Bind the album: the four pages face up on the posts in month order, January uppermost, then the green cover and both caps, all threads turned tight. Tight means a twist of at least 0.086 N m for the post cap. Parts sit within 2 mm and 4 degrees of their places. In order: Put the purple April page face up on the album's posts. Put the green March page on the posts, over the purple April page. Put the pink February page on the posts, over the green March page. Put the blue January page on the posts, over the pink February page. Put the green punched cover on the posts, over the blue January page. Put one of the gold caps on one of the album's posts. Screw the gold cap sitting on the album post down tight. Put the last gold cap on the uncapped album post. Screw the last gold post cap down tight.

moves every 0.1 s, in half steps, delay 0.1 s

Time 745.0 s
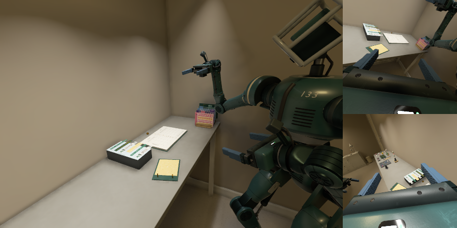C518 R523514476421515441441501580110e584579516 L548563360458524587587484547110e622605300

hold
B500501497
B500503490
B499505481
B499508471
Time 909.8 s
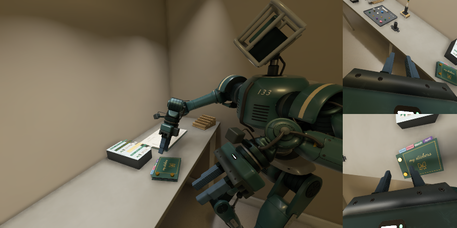C518 R485592405463589475528537589050e512571489 L510571317420560491489500599030e616552282

R518476509488498518500
R511486506492498509500
R504496501497500503500
R500500500
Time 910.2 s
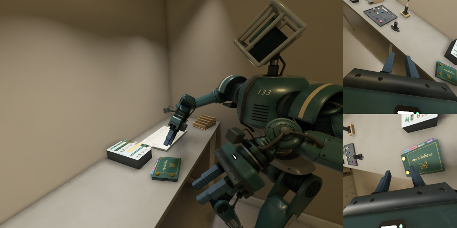C518 R489588407452582467522547585050e514572494 L510571317421560491489500599030e616552282

hold
hold
hold
hold
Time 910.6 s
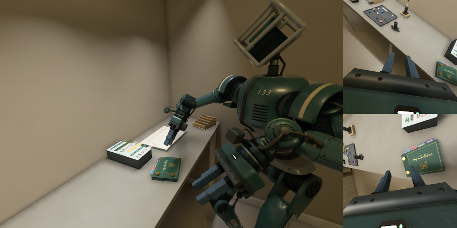C518 R489588407452582468522547586050e513572494 L510571317421560491489500599030e616552282

hold
hold
hold
hold
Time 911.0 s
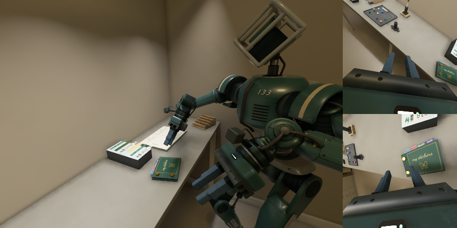C518 R489588407452582468522547586050e513572494 L510571317420560491489500599030e616552282

hold
hold
hold
hold
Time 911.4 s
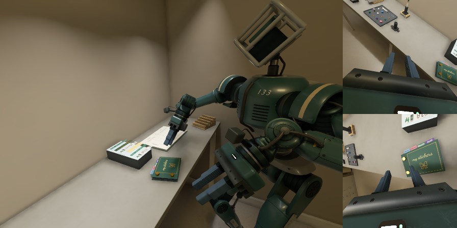C518 R488588407452582468522547586050e513572494 L510571317420560491489500599030e616552282

done
